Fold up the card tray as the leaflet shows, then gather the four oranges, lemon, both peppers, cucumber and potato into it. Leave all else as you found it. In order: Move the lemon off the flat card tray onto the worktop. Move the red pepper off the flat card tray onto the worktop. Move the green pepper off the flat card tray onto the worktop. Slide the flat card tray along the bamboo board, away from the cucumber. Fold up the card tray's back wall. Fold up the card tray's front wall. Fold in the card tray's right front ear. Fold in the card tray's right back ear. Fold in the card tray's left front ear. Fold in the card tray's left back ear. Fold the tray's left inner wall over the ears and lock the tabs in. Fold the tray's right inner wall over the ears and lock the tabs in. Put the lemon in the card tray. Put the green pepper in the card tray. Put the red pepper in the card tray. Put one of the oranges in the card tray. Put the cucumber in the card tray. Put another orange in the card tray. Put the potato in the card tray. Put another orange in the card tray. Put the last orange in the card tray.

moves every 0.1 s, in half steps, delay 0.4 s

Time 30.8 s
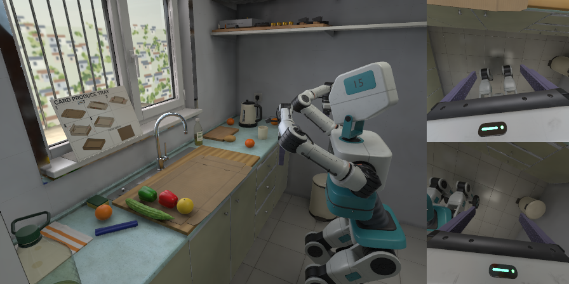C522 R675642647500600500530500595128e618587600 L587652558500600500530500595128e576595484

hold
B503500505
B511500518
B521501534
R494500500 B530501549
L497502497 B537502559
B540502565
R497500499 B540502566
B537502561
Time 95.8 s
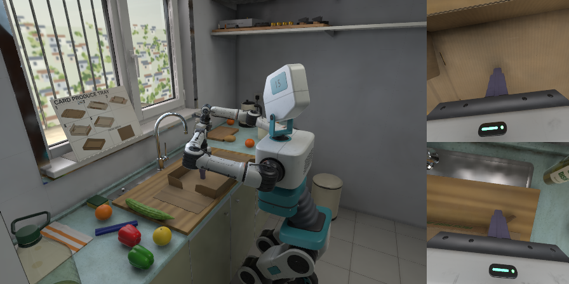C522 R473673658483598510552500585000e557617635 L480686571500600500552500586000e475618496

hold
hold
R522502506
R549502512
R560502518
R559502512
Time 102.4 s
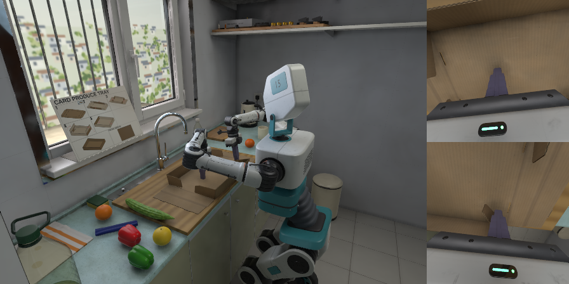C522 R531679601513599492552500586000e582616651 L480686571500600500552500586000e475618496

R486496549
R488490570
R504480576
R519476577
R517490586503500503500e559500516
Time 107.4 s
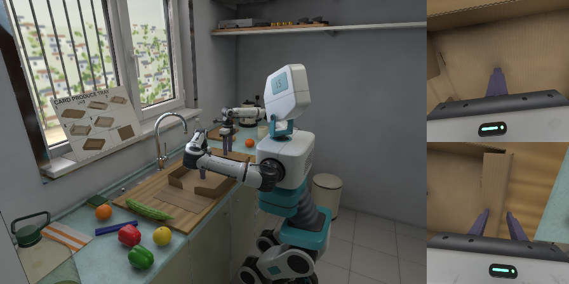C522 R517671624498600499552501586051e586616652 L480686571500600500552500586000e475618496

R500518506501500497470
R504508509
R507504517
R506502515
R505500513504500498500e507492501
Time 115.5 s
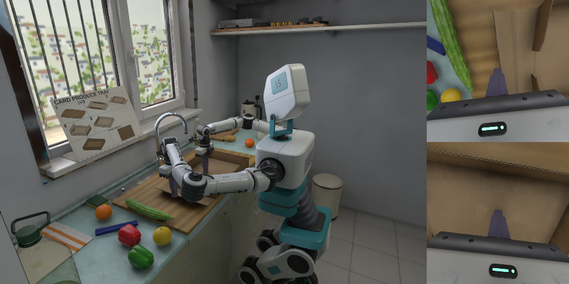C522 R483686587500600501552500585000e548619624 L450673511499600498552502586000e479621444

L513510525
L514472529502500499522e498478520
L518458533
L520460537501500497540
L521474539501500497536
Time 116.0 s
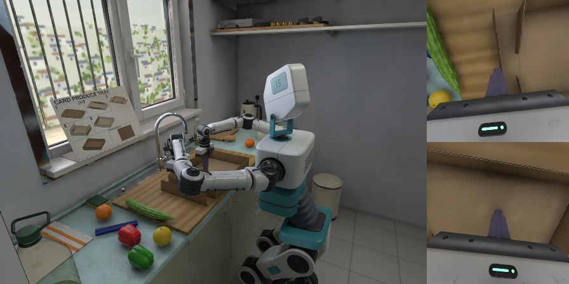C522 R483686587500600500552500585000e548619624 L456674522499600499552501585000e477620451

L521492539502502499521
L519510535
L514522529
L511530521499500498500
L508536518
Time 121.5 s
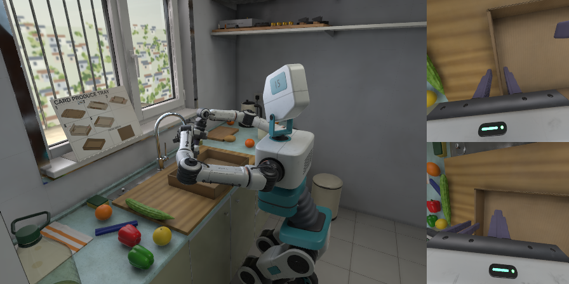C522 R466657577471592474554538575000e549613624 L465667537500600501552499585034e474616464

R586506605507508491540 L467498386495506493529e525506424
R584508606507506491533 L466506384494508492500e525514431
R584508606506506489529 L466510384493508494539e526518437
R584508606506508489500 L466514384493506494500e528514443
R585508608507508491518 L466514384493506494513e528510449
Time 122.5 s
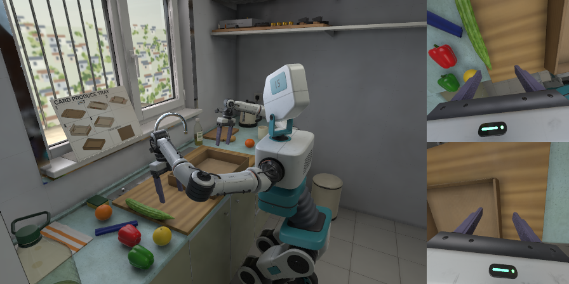C522 R512660635482598488569521570087e592616654 L450660484511599493561499579096e486615435

R583508604505508491500 L483532444495504498500e508512488
R581508605505508491500 L488522472
R583510604506508489500 L496508491
R582514602506506489500
R578516597507506491500
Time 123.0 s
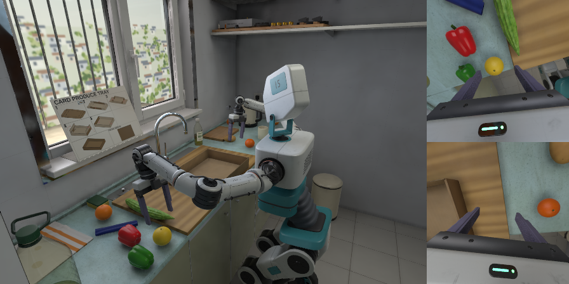C522 R535662663490599494575511566104e610620657 L442666458516598487566499575096e492617427

R562522580506506493500
R544526557504504494500e511502500
R521518530e506500500
R506506508e504496498
Re502500499
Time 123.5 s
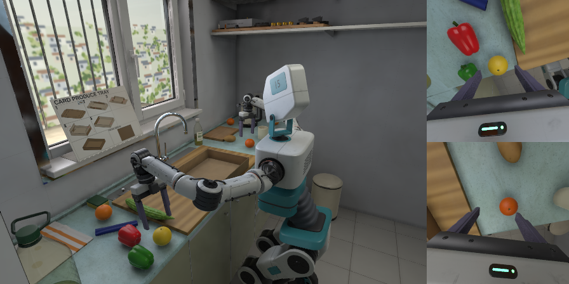C522 R557665690498600498579503561104e619623657 L441668455516598486566500575096e492618426

hold
hold
hold
hold
R500500500
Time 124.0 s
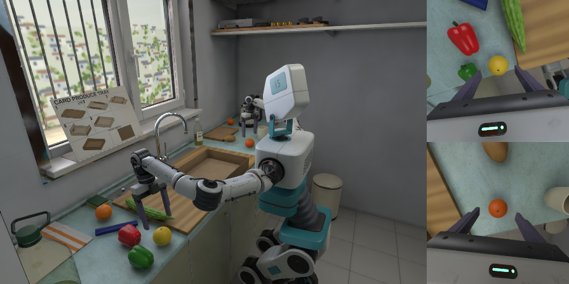C522 R561668696500600499580500560104e621623657 L441668455516598486566500575096e492618426

L501498497
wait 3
L505528496500500500495
L511558491
L514572487
L512572488
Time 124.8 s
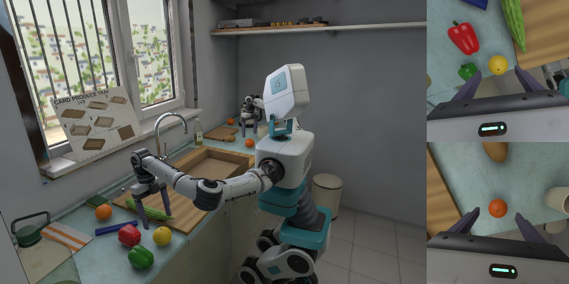C522 R561668696500600500580500560104e621623657 L441668455516598486566500575096e493618425

L509562492500500500495
L508548494
L506526498
hold
L500500500
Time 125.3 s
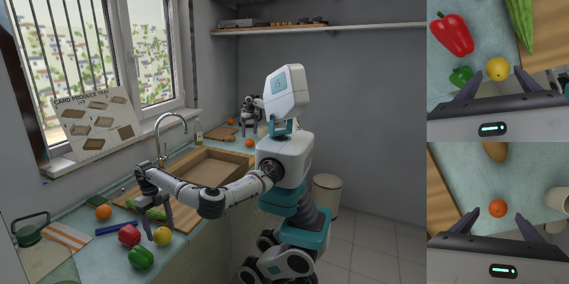C522 R561668696500600500580500560104e621623657 L444682453516598486566500575091e495624421

L500500500500500500495
hold
L500500500500500500495
hold
L500500500500500500495
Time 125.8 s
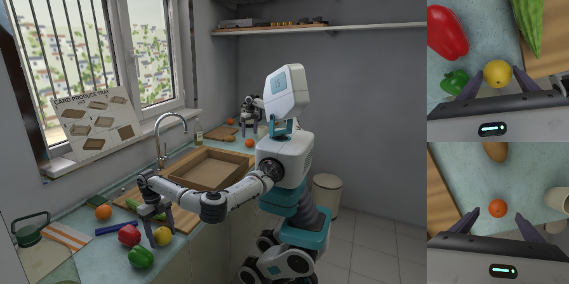C522 R561668696500600500580500560104e621623657 L445688452516598486566500575086e497626420

hold
L500500500500500500495
hold
L498496501
L496478502500500500495
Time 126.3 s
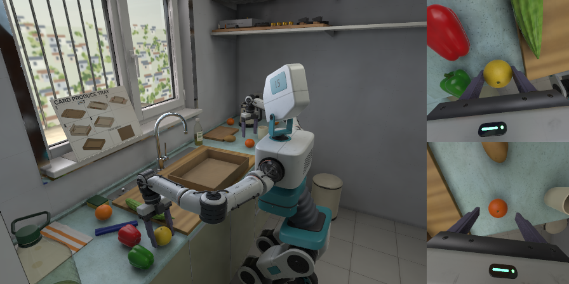C522 R561668696500600500580500560104e621623657 L445688452516598486566500575074e497626420

L495456504
L494438507500500500505
L494434507500500500500
L497456503500500500505
L500484500
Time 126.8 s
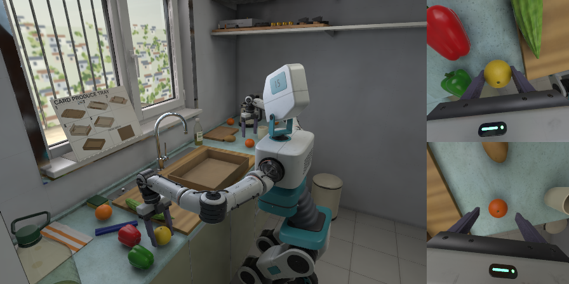C522 R561668696500600500580500560104e621623657 L445687452516598486566500575071e496626420

hold
hold
L513474525
L528450551e496476510
L544448579e492470517
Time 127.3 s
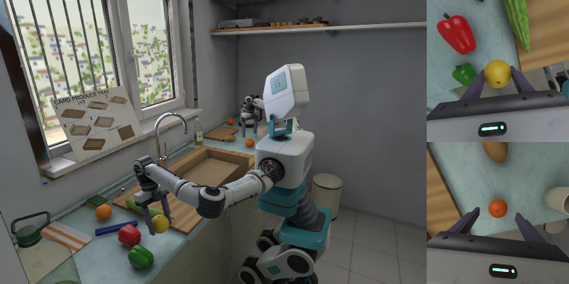C522 R561668696500600500580500560104e621623657 L444675453516598486566500575070e495623422

L558462595e489472520
L561472602e482472529
L561476604e479468537
L562478606e479464542
L563480608e477462549
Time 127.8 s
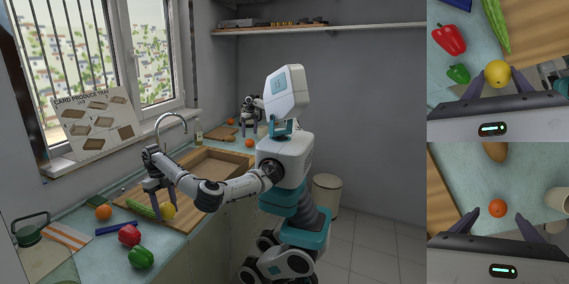C522 R561668696500600500580500560104e621623657 L451666466515598486566501575070e494619424

L563486608e477460558
L563488608e478460566
L564490610e478462572
L564494610e480464580
L564500610e484466585
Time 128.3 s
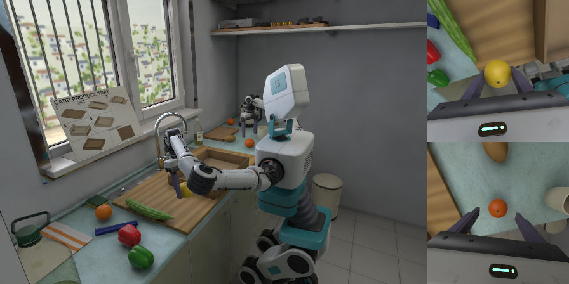C522 R561668696500600500580500560104e621623657 L468660495515598485566501575070e488609435

L564508610e489470592
L561518609e490480595
L560528607e494488598
L560538605e498496598
L557548600e502504597
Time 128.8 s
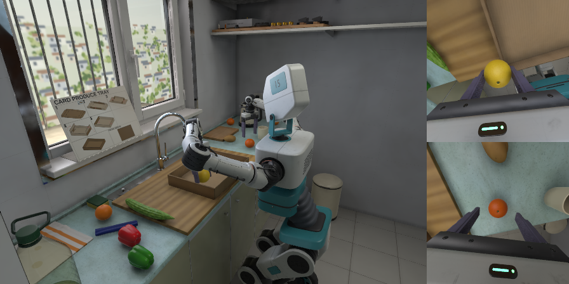C522 R561668696500600500580500560104e621623657 L485659524515598485566501575070e482598457

L548560582e501514584
L535568563e498524566
L519562540e496526541
L508550518504500498514e495520519
L500528506e495512504
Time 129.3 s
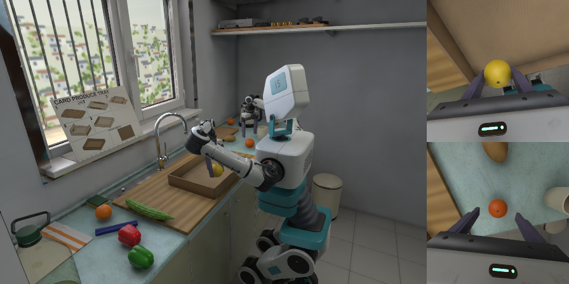C522 R561668696500600500580500560104e621623657 L502669551516598485566501575070e481595485

Le498504501
hold
hold
L500500500
hold
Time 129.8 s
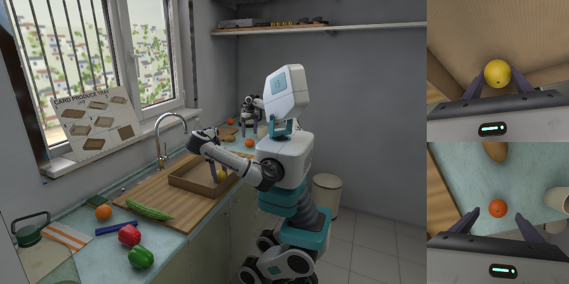C522 R561668696500600500580500560104e621623657 L505682558516598486566500575071e481600495

hold
L499466498
L495430493504498500500
L483412475510494498500
L467416449514492496500
L453440420513492499500e499492383
L444468402507494501500e502504382
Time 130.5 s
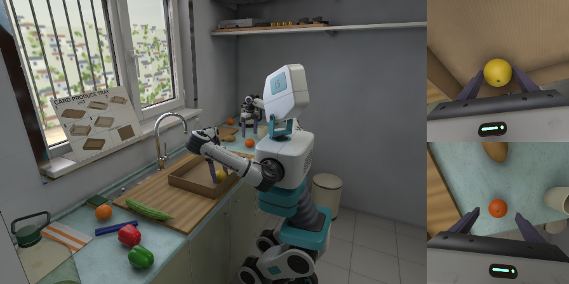C522 R561668696500600500580500560104e621623657 L505679558516598486566499575084e481599494

L438486394502496504500e505518389
L437496392500496504503e510526396
L438500389498496505500e517532402
L436502390498496505506e521538406
L434502391498496505500e524542414
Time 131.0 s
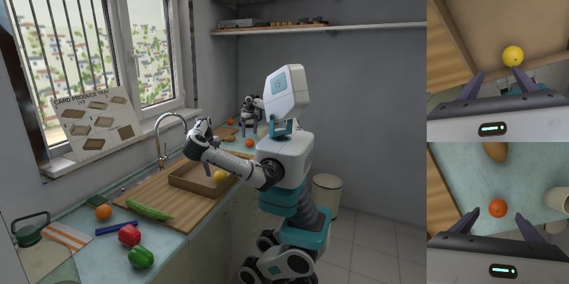C522 R561668696500600499580500560104e621623657 L495661542517599498561491578084e481596468

L436502390498496505500e528542423
L436504390498496505500e531546428
L434504391498496505504e531544439
L434504389498496505500e530540448
L436504390498496505503e531538454
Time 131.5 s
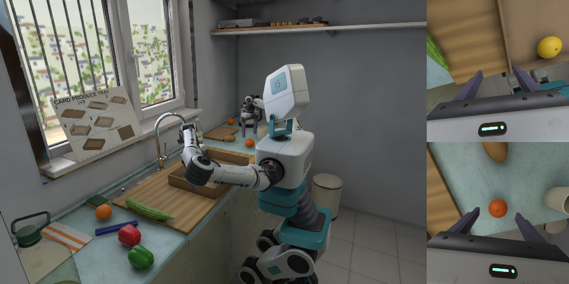C522 R561668696500600499580500560104e621623657 L478660512513599500558492581090e486606440

L436504390498496505500
L434506389496496506500
L434506389496496506500
L434506391496496506500
L435508388496496506500
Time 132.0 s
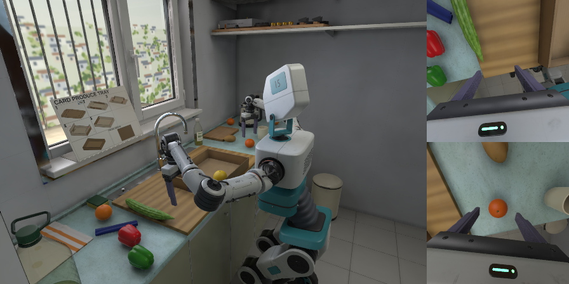C522 R561668696500600500580500560104e621623657 L461661482509600501556494583097e495618423

L434508389498496505500
L435508393498496505500
L440512399496496506500
L450520417496498506500
L464526439496498506500e501492502
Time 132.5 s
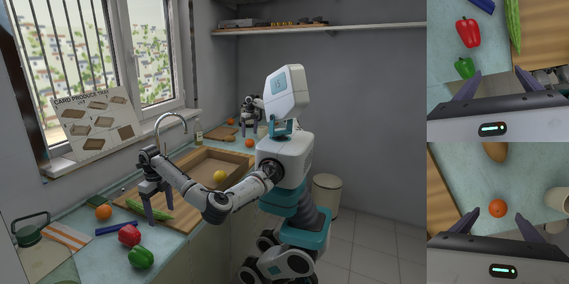C522 R561668696500600500580500560104e621623657 L444662452505600501552497585097e500625417

L480518467e504492498
L491504489
hold
hold
L497528499500502500497
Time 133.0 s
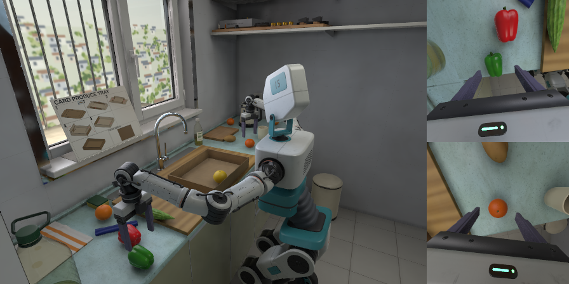C522 R561668696500600500580500560104e621623657 L430667428501600501550498587097e499624418

L497560499
L499578498
L500576500
L500566500
L500550500500500500497
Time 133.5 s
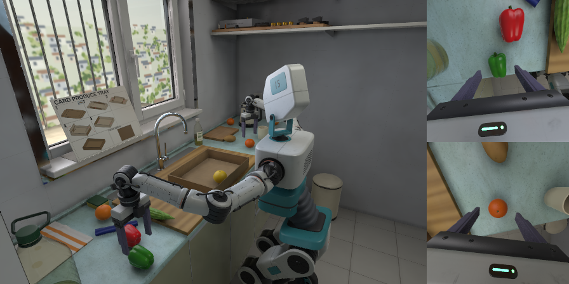C522 R561668696500600500580500560104e621623657 L429670427500600500550500586097e500625418

L500528500
L500508500501502502497
hold
L500498500500500500497
hold
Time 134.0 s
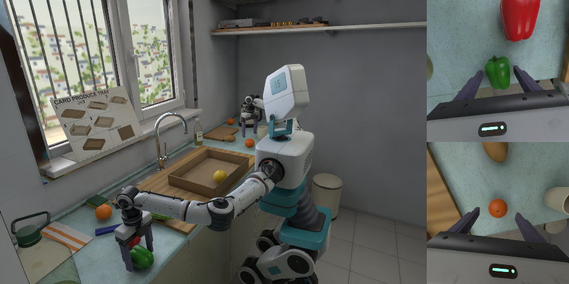C522 R561668696500600500580500560104e621623657 L429688427501600500551500586091e502630415

L500500500500500500497
hold
L500500500500500500497
hold
L500500500500500500497
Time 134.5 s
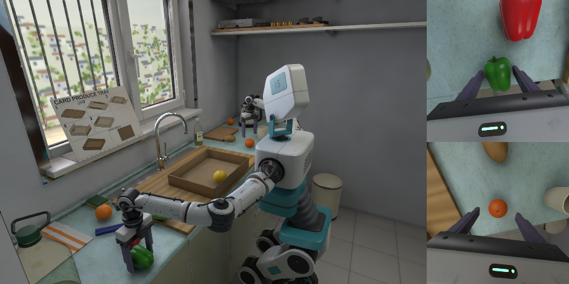C522 R561668696500600500580500560104e621623657 L429689427500600500551500586085e502630415

hold
L500500500500500500497
hold
L500500500500500500497
hold
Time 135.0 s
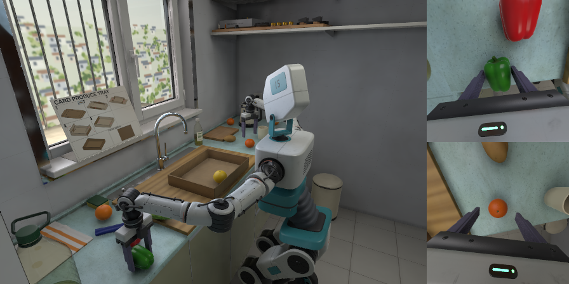C522 R561668696500600500580500560104e621623657 L429689427500600500551500586076e502630415

L499500498500500500497
hold
L500500500500500500497
hold
L500500500500500500497
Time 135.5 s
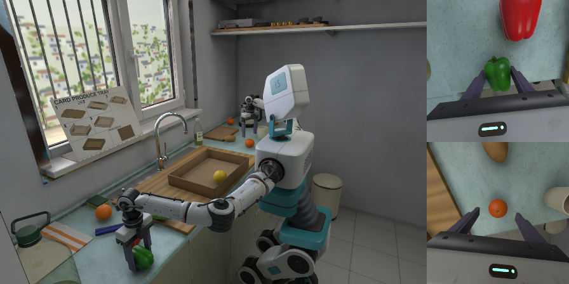C522 R561668696500600500580500560104e621623657 L429689427500600500551500586070e502630415

hold
L500496500500500500497
L500480500
L498458501500500500497
L499438503
L501432502
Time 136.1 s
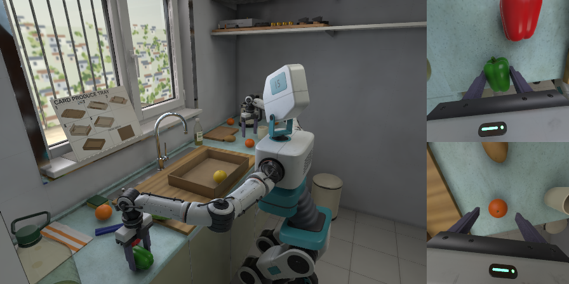C522 R561668696500600500580500560104e621623657 L428689426500600500551500586064e502630415

L500456500
L500486500500500500497
hold
hold
L514474527500494500500
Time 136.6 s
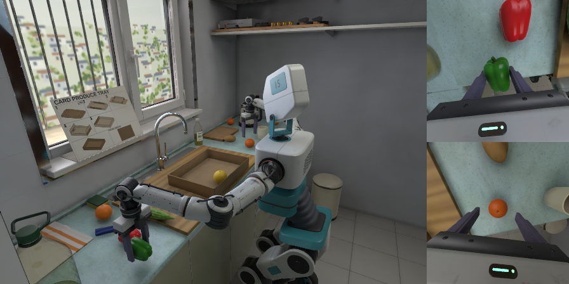C522 R561668696500600500580500560104e621623657 L428678427500600500551500586063e501628416

L530454557500490500500
L545456585498486501500
L555470600499482498500
L561478609501480497500
L562482611502480499500
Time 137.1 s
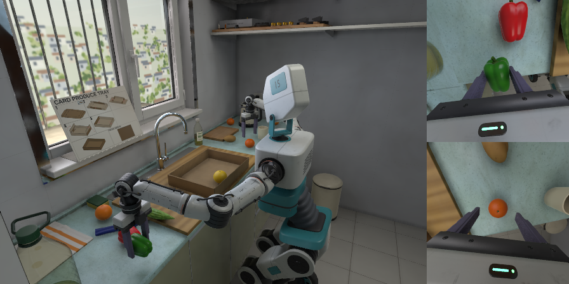C522 R561668696500600500580500560104e621623657 L430674429500600500550499587063e501627416

L560484611501480497500
L560484611501480497500e482472519
L561486613501480497500e480460524
L563486612503480497500
L563488612503480497500
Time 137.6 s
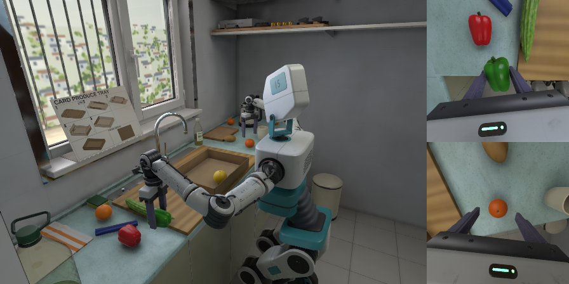C522 R561668696500600500580500560104e621623657 L444665455499600499535501594063e501627416

L561490613501480497500
L562490615502480499500
L562492615504480498500e469446565
L561494613503480497500e472442573
L561496613501480497500e474444583
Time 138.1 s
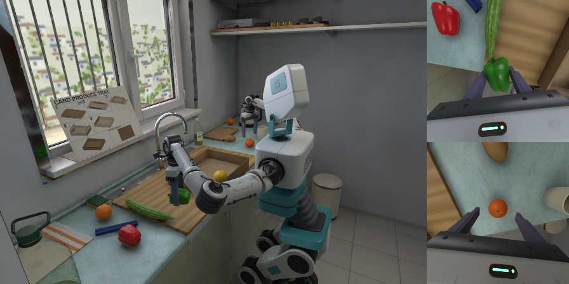C522 R561668696500600500580500560104e621623657 L461662486500600499516501599063e495617424

L562498615501480497500e477448590
L561506613504478498500e481456595
L557528604504476498500e484470591
L551554589502478499500e487482583
L533578553503482501500
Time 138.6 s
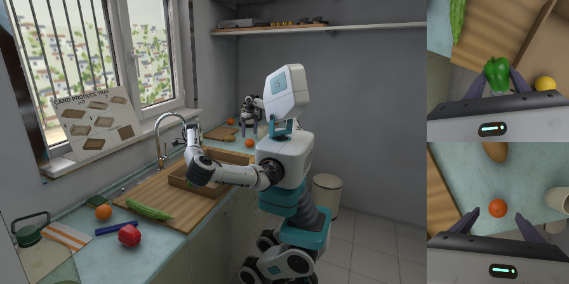C522 R561668696500600500580500560104e621623657 L477660516501600498498502600063e486602443

L514590518503488501500
L503578501
L500556500503498501514
L500528500
hold
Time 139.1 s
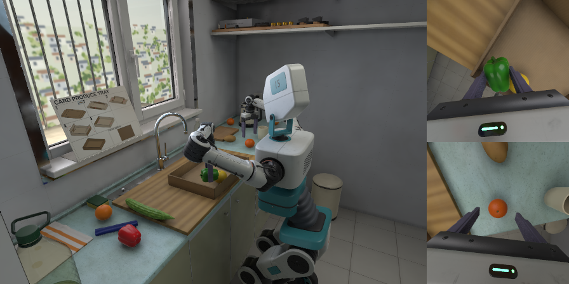C522 R561668696500600500580500560104e621623657 L491670540500600499478502598063e482595466

hold
hold
hold
L500466500499500498500
L497428499497502497500
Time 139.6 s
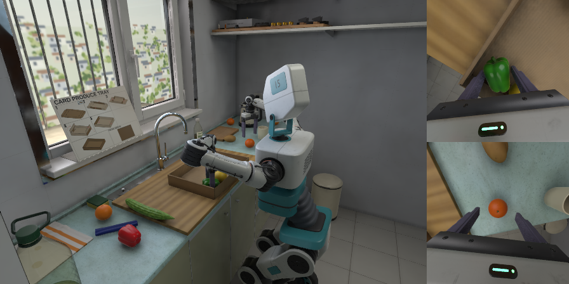C522 R561668696500600500580500560104e621623657 L491683540500600500475500597077e479600468

L487402490495506498500e519466494
L475398478490512498500e519466490
L454420452492518497500e514488466
L430454427495522498503
L417482411498522501500
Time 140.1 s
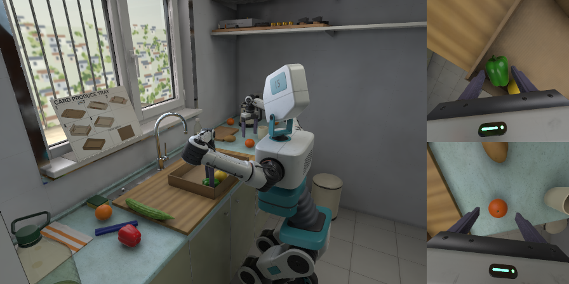C522 R561668696500600500580500560104e621623657 L490673540501600498477502597077e480598467

L414496410501522502508
L414504408501522502500e510538431
L414506408501524502506e513534438
L414506408501524502500e512534447
L412508409501522502504e512532456
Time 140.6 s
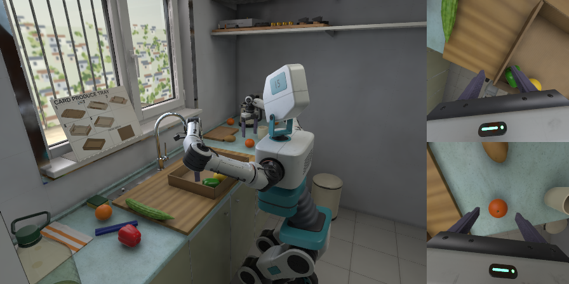C522 R561668696500600500580500560104e621623657 L474658523502600495495505600077e484598454

L413510407498522501500e511530465
L413510407498522501504e508526473
L414512408501522502500e507520480
L414512408501522502500e503514488
L414512408501522502500e498512496
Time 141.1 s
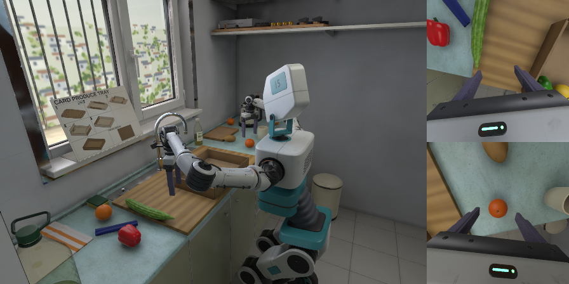C522 R561668696500600500580500560104e621623657 L450659498501600497516503599094e487608438

L414514408501522502500e492506508
L414516410499522503500
L419518415499520503500
L434524432499516503500
L453530450499512503500
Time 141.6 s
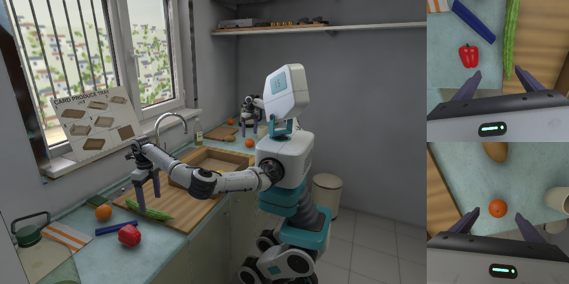C522 R561668696500600500580500560104e621623657 L428661473501600500537500593098e488613433

L474522474
L490508491
hold
hold
L498530501498502501497
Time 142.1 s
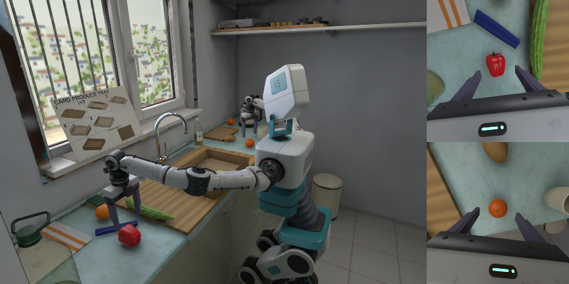C522 R561668696500600500580500560104e621623657 L411667455501600501550499586098e483614441

L496560502500506500500
L497576499e505524485
L498576501500502500497e503522488
L500564500e502522490
L500550500501500502497e502514490
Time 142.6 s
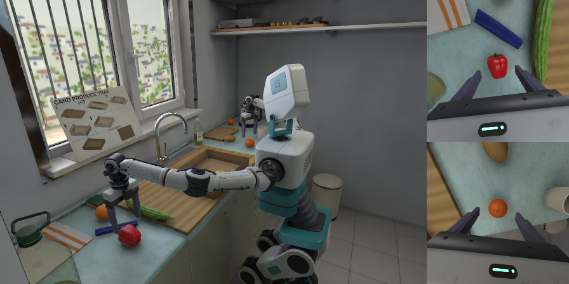C522 R561668696500600500580500560104e621623657 L410672455500600500552500586098e482616440

L500526500e501508493
L500506500500500500497
hold
L500500500500500500497
hold
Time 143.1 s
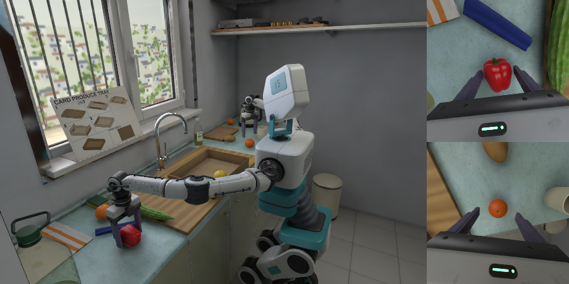C522 R561668696500600500580500560104e621623657 L410689455500600500553500585090e483621438

L500500500500500500497
hold
L500500500500500500497
hold
L500500500500500500497
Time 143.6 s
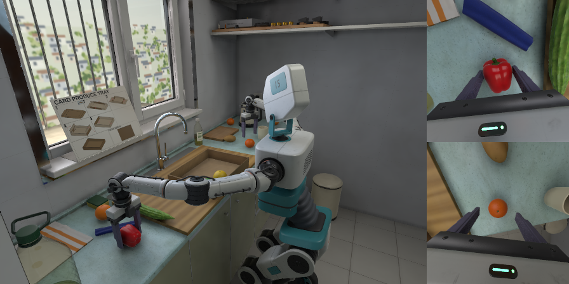C522 R561668696500600500580500560104e621623657 L410689455500600500553500585081e483622438

hold
L500500500500500500497
hold
L500500500500500500497
hold
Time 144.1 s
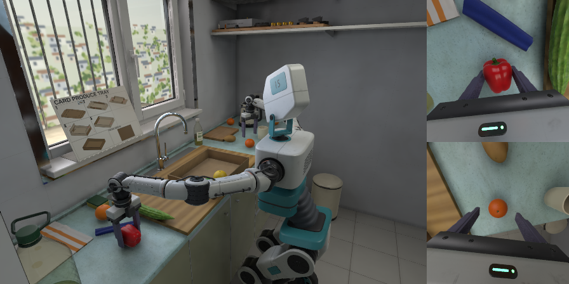C522 R561668696500600500580500560104e621623657 L410689455500600500553500585075e483622438

L500500500500500500497
hold
L500496500500500500497
L500478500
L498456501500500500497
L501438502
L501434502
